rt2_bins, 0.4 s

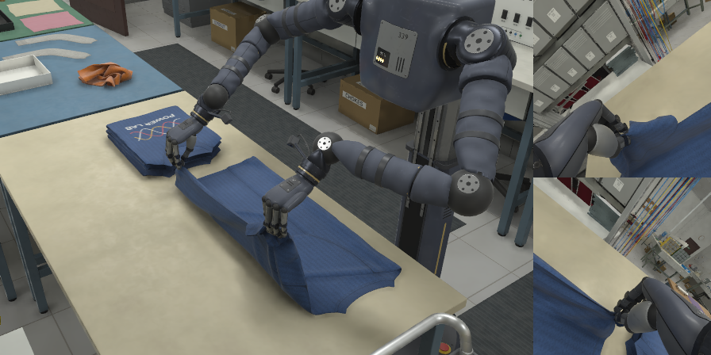R 540 -388 894, 17 0 -98, 98 -1 17, 0, tips 13 41 124, 21 52 126, 5 51 127, -12 47 121, -28 49 109. L 543 96 966, 17 -1 -98, -98 0 -17, 0, tips 15 -39 124, 22 -51 126, 2 -47 124, -13 -47 122, -28 -49 109. Base. Camera 1155 974 1783, -47 -70 -54, -83 56 0

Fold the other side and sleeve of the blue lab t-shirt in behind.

0 124 128 125 128 127 128 255 128 128 128 128 128 128 128 128 128 128 128 128 128 128 128 124 128 126 128 127 127 255 128 128 128 128 128 128 128 128 128 128 128 128 128 128 128 128 128 128
